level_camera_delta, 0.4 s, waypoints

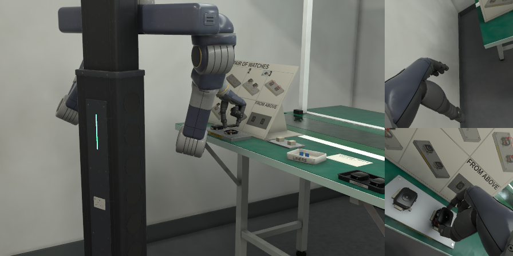R 149 359 1778, 0 100 0, 86 0 52, 25, tips 15 19 125, 15 72 126, 6 45 63, -10 42 56, -22 42 50. L -279 271 1998, 0 100 0, -58 0 -81, 96, tips 15 12 123, 21 -106 124, 4 -106 125, -13 -107 122, -28 -104 102. Base. Camera 411, 0 21 98, 100 0 0

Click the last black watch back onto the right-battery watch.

R499510500500500500485t501509499i501491499m500500500r500499501l500500500 L500500500500500500500 B500500500
